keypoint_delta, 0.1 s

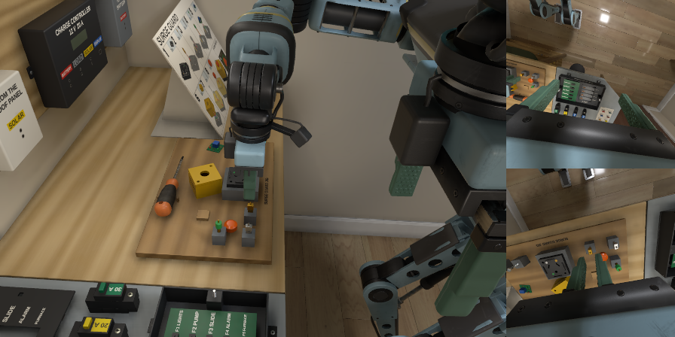R 5 474 542, 0 100 0, -5 0 -100, 18. L 142 227 209, 0 100 0, -1 0 -100, 110. Base. Camera 578, 1 62 79, 100 -2 0

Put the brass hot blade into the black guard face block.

R500507500500500500500500500 L500500500 B500500500
